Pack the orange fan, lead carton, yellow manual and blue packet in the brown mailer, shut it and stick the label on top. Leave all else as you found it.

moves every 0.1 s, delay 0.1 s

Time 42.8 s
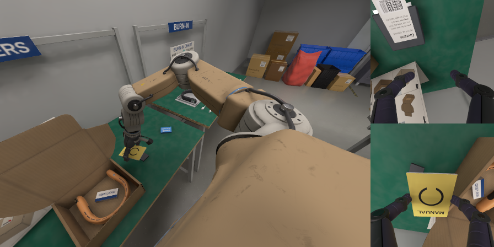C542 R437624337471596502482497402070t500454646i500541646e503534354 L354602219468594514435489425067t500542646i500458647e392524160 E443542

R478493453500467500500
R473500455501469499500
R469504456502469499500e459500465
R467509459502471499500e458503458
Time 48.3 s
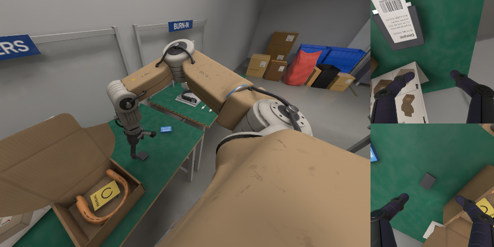C542 R447621345487598517488516402088t500447646i500552647e499527350 L354601219468594514435489425067t500542646i500458647e392523160 E443542

R528505549503533505500
R526507550503534506500
R524510550502536507500
R522512551502537509500e517512508
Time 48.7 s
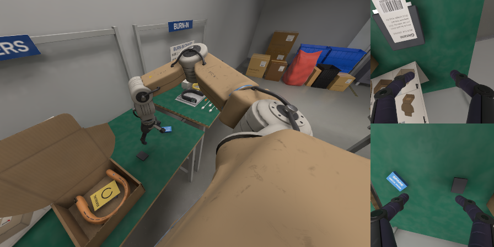C542 R457624366490596526443516419088t500447646i500552647e509531356 L354601219468594514435489425067t500542646i500458647e392523159 E443542

R521513551502538510500
R521512550502538510500
R519512547502536510500
R515509539502529508500
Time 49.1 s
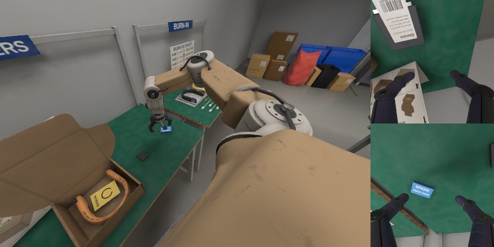C542 R465629387494594532408507461088t500447646i500552647e516536360 L354601219468594514435489425067t500542646i500458647e392523159 E443542

R511506528502521506500
R505502513501511504500
R503500503
hold
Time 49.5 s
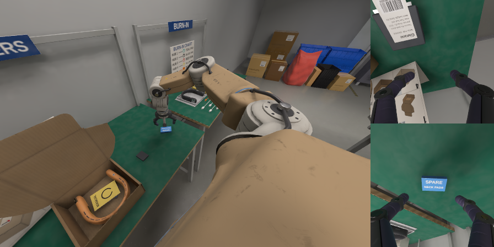C542 R469632397495594535401500486088t500447646i500552647e518540360 L354601219468594514435489425067t500542646i500458647e392523159 E443542

hold
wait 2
R500498498
R499497497
hold
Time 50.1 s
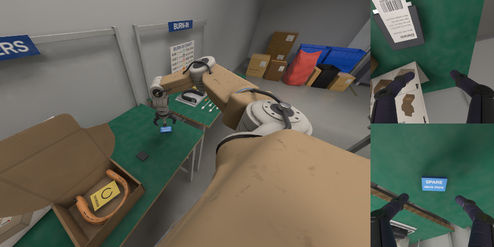C542 R469632397495593535401500486088t500447646i500552647e519540360 L354601219468594514435489425067t500542646i500458647e392523159 E443542

hold
hold
R500508503
R499519507
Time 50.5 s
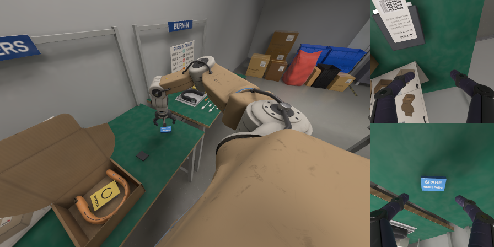C542 R469632397495593535401500486088t500447646i500552647e518540360 L354601219468594514435489425067t500542646i500458647e392523159 E443542

R499530511
R498534512
R498531511
R499525509501499501500t500504500i500496500
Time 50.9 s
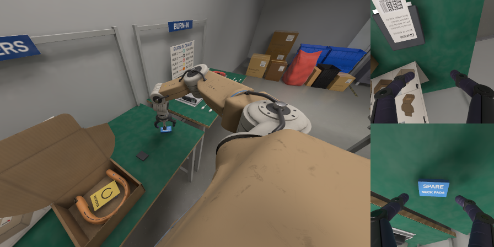C542 R468643401496594535401501486088t500447646i500552647e513548358 L354601219468594514435489425067t500542646i500458647e392523159 E443542

R500519507i500494500
R500514505i500496500
R500508502t500504500i500494500
R501502500t500501500i500501500
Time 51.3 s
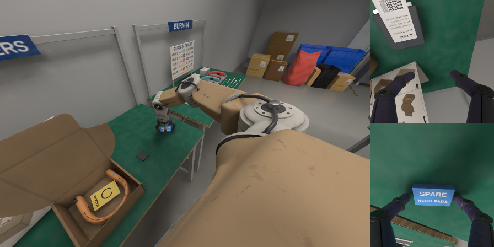C542 R467652404495593535401500485080t500451646i500548647e509555355 L354601219468594514435489425067t500542646i500458647e392523159 E443542

Rt500503500i500493500
Ri500495500
Rt500503500
Rt500503500i500495500
Rt500503500i500495500
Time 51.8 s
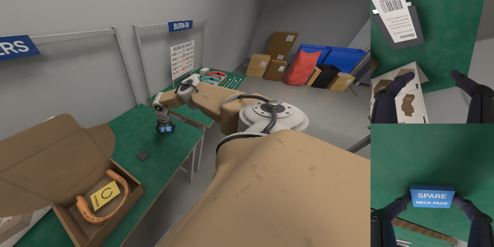C542 R467653405494593535401500485074t500455646i500545646e509556355 L354601219468594514435489425067t500542646i500458647e392523160 E443542

Rt500505500
Rt500502500
Rt500507500i500487500
Rt500512499i500479498
Rt500513498i500477497
Rt500514498i500476497
Rt500514498
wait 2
R502490499 L503498508501502498500
R502480499 L505498519502505496500
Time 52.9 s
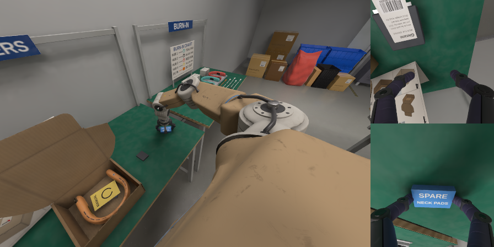C542 R467653405494593535401500485069t500458646i500544646e509556355 L354601219469594514434489425067t500542646i500458647e392523160 E443542

R500467499e503476506 L506498531503509494500
R498460495500499499500 L508499540505511492500
R492458481501493498500 L509498546506513491500
R485465466502487497500 L509498547506513491500
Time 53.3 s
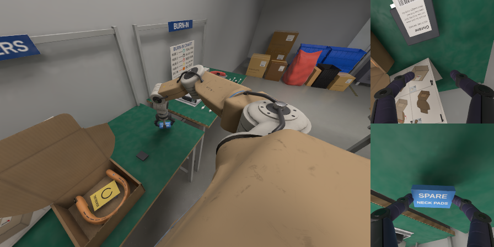C542 R466640403494593536401501483068t500458646i500543646e512547357 L357601233480596522425500434067t500542646i500458647e391524167 E443542

R480473456503483497500 L509498548505513491500
R477479451503481496500 L509499548506513491500
R476483449502480496500e481487493 L509498547506513491500
R475484448502479496500 L509499543505512491500
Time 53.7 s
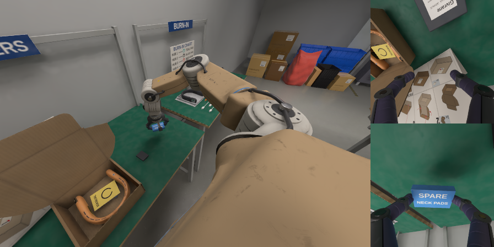C542 R458630386489592538409506460068t500458646i500543646e513538358 L361601253498595531415515450067t500542646i500458647e391525183 E443542

R477485449502479496500 L507498534504509493500
R477485449502479496500 L505498523503506496500
R476487448502479497500 L503498511502503498500
R475489448501479497500e474493484 L502499502501501500500
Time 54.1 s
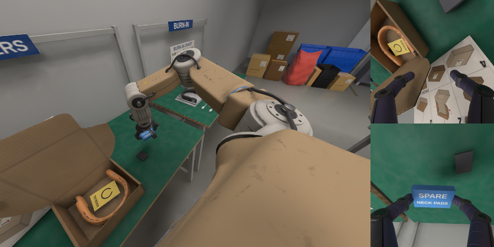C542 R448624365483591537425512435068t500458646i500543646e505533354 L363600267511593534411525462067t500542646i500458647e397527203 E443542

R475492449500478498500e476493484
R474493448498477498500e476495483
R475496449497478499500e479497484
R475497450497478499500
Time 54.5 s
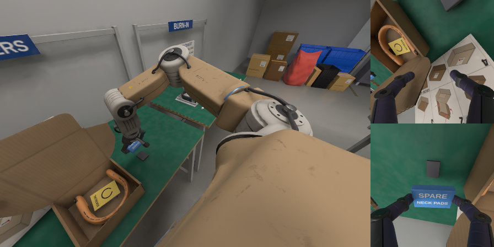C542 R437621345475592530449514415068t500458646i500543646e496531348 L363600267511593535411525462067t500542646i500458647e398528205 E443542

R474500450496476500500
R474502450495476500500
R474502452495477501500
R475502451495477501500
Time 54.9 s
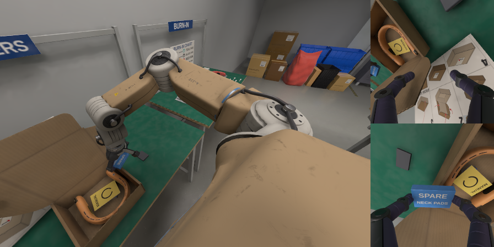C542 R426622324468593515480509402068t500458646i500543646e488531342 L363600267511593535411525462067t500542646i500458647e398528205 E443542

R475503452495477501500e484505482
R475503453494477501500 Le501500502
R481501464496482500500
R487500474497487500500
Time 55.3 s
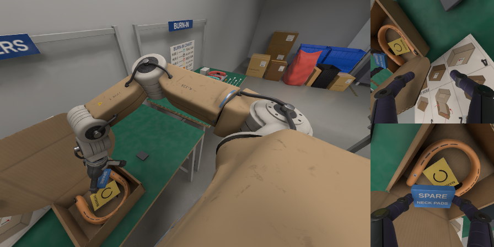C542 R415624304465594498512502401068t500458646i500543646e481533334 L363600267511593535411525462067t500542646i500458647e398527205 E443542

R495500487498493501500
R499499496
hold
R502499500
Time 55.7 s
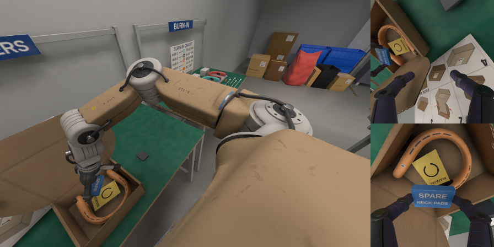C542 R413624299465594493520500402068t500458646i500543646e478534331 L363600267511593535411525462067t500542646i500458647e398527204 E443542

hold
hold
L504498498
R502499501
L504498498
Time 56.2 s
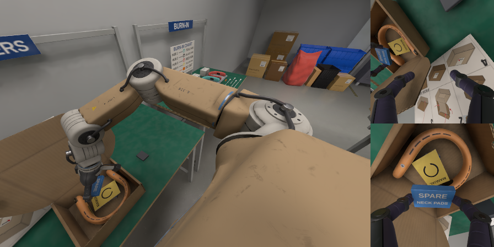C542 R413624299465593493520500402068t500458646i500543646e479534331 L363600267511593535411525462067t500542646i500458647e397527204 E443542

hold
hold
hold
R502509500
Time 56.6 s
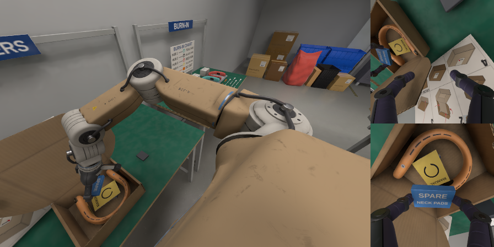C542 R413624299465593493520500402068t500458646i500543646e479535331 L364600267511593535411525462067t500542646i500458647e397527203 E443542

R502521500
R503533499
R502536499
R502533499
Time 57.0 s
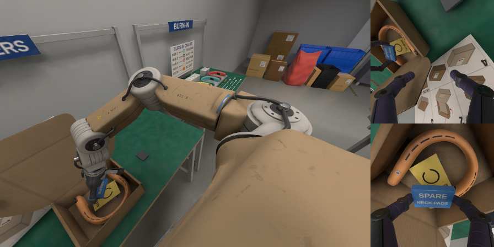C542 R413635299466594493520500402068t500458646i500543646e478540330 L364600267511593535411525462067t500542646i500458647e397527204 E443542

R502524500
R502518500
R502515500t500511499i500483498
R502509500t500504500i500494500
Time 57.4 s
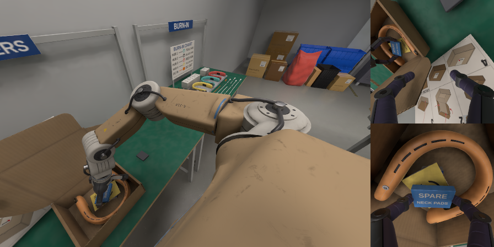C542 R413645299466594493520500402068t500458646i500543646e477549329 L364600267511593535411525462067t500542646i500458647e397527203 E443542

Rt500499500i500501500
Rt500497500i500503500
Rt500495500i500505500
Rt500491500i500508500
Ri500506500
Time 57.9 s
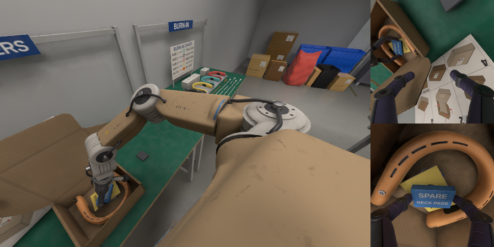C542 R413647299465593493520500402075t500455646i500546647e477550328 L364600267511593535411525462067t500542646i500458647e397527204 E443542

Rt500496500i500503500
hold
Ri500499500
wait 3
R501489500
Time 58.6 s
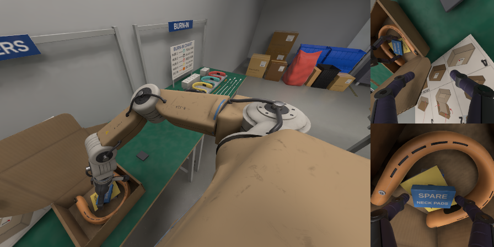C542 R413647299465593493520500402086t500448646i500551647e477550328 L364600267511593535411525462067t500542646i500458647e397527204 E443542

R501479500
R501468500
R502463501e500474504
R503456505499502499500
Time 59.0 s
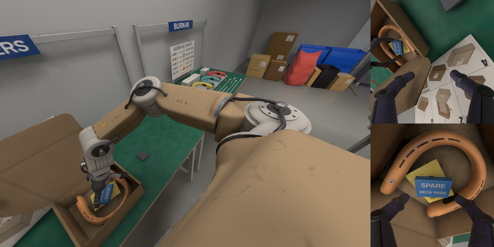C542 R413638299465593493520500402086t500448646i500551647e478546330 L364600267511593535411525462067t500542646i500458647e397527203 E443542

R507453512498504497500t500505500i500495500
R512456524496509494500
R516464534495512492500i500495500
R518467540494514491500t500502500i500495500
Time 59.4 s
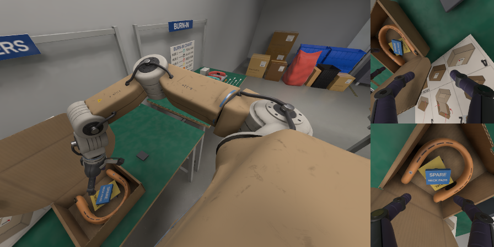C542 R416620306469595493511496401078t500452646i500547647e481533335 L364600267511593535411525462067t500542646i500458647e397527204 E443542

R518469542494513491500i500495500
R516471544493512492500t500502500
R512474546493509494500t500502500
R507477549493505497500t500503500
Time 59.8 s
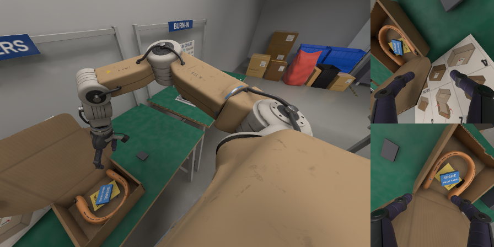C542 R423609323478597488493487401072t500454646i500543647e489526342 L364600267511593535411525462067t500542646i500458647e397527203 E443542

R502481550494501500500t500501500i500497500
R497486550495497504500t500505500i500490499
R493490546495495506500t500502500i500496500
R493493537496494506500t500501500i500502500
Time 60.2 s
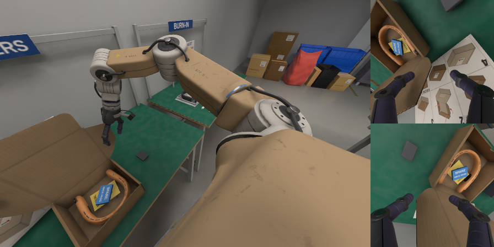C542 R422602344476595480494478403063t500458646i500537646e493524344 L364600267511593535411525462067t500542646i500458647e397527203 E443542

R494495525498495505500e486506490
R497497511
hold
R502499499
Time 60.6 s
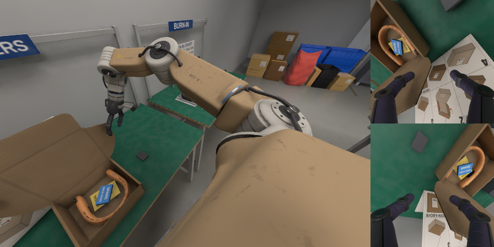C542 R419601353473593475501474403067t500458646i500541646e489525341 L364600267511593535411525462067t500542646i500458647e397527203 E443542

hold
hold
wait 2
R503499497
R504499496
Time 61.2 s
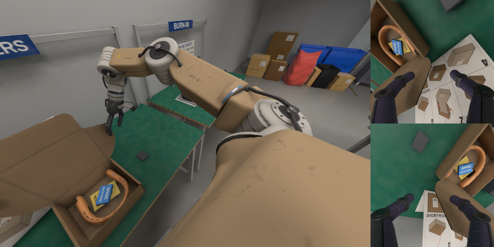C542 R419601353473593476500475403067t500458646i500541646e489526341 L364600267511593535411525462067t500542646i500458647e397527203 E443542

hold
hold
hold
R492502484499503500500i500501500 L511504512500497499500t500501500i500499500
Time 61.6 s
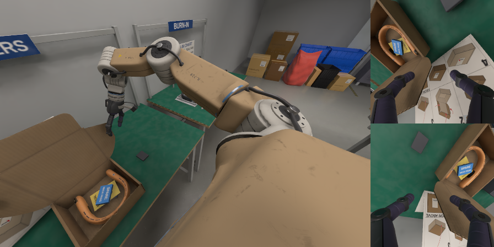C542 R420601353473593476500475403067t500458646i500541646e490525342 L364600267511593535411525462067t500542646i500458647e397527203 E443542

R484505470498507500500 L520508525500493498500
R483506468498510499500 L522508528500489497500
R487502475497513499500t500501500i500499500 L518504521500486496500t500499500i500501500
R493500481495520498500t500504500i500493500 L514500513500480494500t500496499i500506499
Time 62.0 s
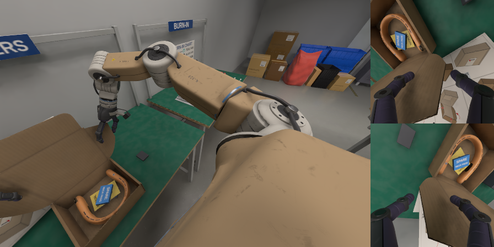C542 R413603342471593476487472405067t500458646i500542646e487528339 L370603277510593536418528450068t500543646i500458647e400530209 E443542

R498498487493526497500t500501500i500499500 L511498506501474493500t500498500i500502500
R505498490493530498500t500504500i500494500 L511498498501470493500t500496500i500505500
R510498490493531500500t500501500i500501500 L512498493502469494500t500499500i500499500
R512497490493531502500t500501500 L513497492504469494500t500499500
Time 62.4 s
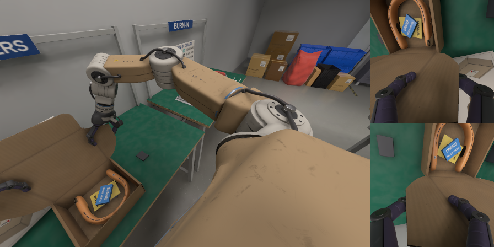C542 R413603339466592480456465417061t500460646i500538646e490530343 L374603279505592539442535426062t500540646i500462647e397532205 E443542

R511496490492531503500i500502500e522510517 L513496493506469494500e487514472
R509496489492531503500i500502500 L513496495507469494500e491512478
R507496488491531504500t500499500i500503500 L513496498508469494500t500501500i500497500e494511486
R505496486490531505500i500504500 L514497500508469493500t500502500
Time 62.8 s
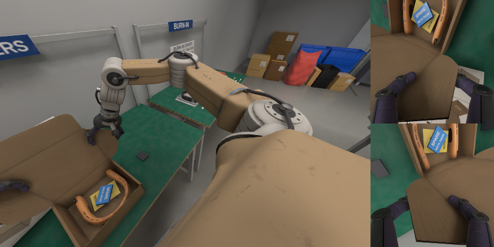C542 R416602335455589488427456447061t500460646i500538646e500534351 L378602277493589546480544412061t500539646i500462646e392537193 E443542

R503495485490529505500t500501500i500502500 L515496503508471492500t500500501i500498500
R502497486492520503500 L514497503506479493500t500499500
R502498489495512502500t500503500i500496500 L512498502505488496500t500496500i500502500
R502499490497506502500t500508499i500490499 L509499501503494498500t500496499i500506500
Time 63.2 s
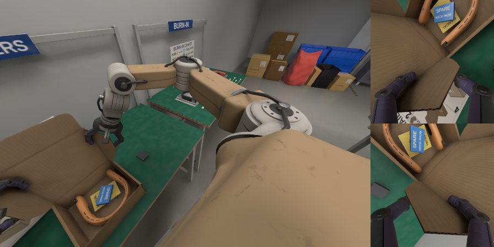C542 R416601330447585495417448480063t500459646i500539646e503538354 L383601279484585550515552416063t500540647i500461646e391541190 E443542

R502499491498504501500t500512498i500484497 L508500500502497499500t500492499i500512499
R502500492498503501500t500513498i500485497 L508500500501498499500t500488498i500516497
R502500493i500491499 L508500500501498499500t500491499i500511498
R503500494499502501500t500511499i500491499 L507500500502497499500t500489498i500511498
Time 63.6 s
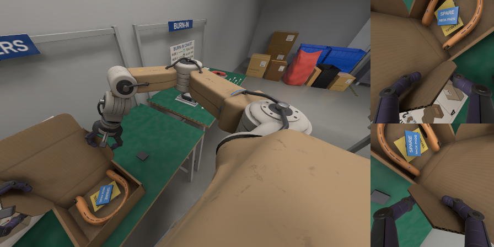C542 R417601328445584496417445486038t500469645i500523644e504539354 L386602279482584552520554418040t500532645i500475644e391543190 E443542

R503500494499502501500t500511498i500491499 L506500500t500489498i500510498
R502501494t500511498i500491498 L506500500t500489498
R502500494500500501500t500510498i500492499 L506500500501500500500t500489498i500508499
R502501494500498501500t500511498i500493499 L506500500501502501500t500489498i500506499
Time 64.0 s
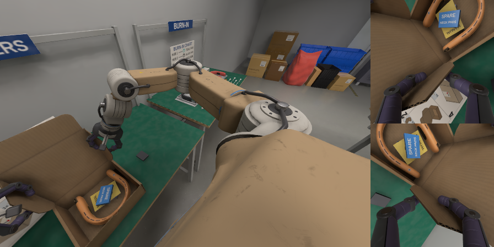C542 R418602326445583497418445487026t500473645i500517643e503540354 L388602280481583552521555419028t500527645i500483643e391544191 E443542

R502501494501496501500 L505501500500504502500t500489498i500506499
R501501494502495501500t500510498i500494499 L505501501500505502500i500506499
R501501494502495501500 L505501501500504502500t500490498i500506499
R501501495502496501500t500509498i500494499 L505501501501504502500
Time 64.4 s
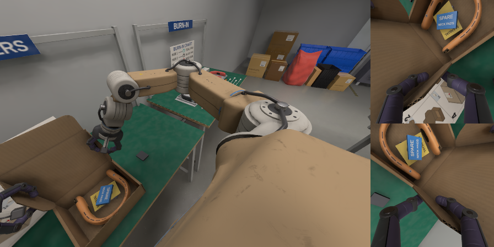C542 R418603324445583496419445480018t500478645i500512643e503540354 L389603280482583553515555418018t500522645i500488642e391544191 E443542

R501501496502496501500t500509498 L505501500501505502500t500491498i500505500
R502501496503493502500t500509498 L504501499500507503500t500491498
R502500496505490502500t500509498i500496500 L504501499499510505500t500491498i500505500
R502500497507488502500t500509498i500496500 L504501499499512508500t500491498i500505499
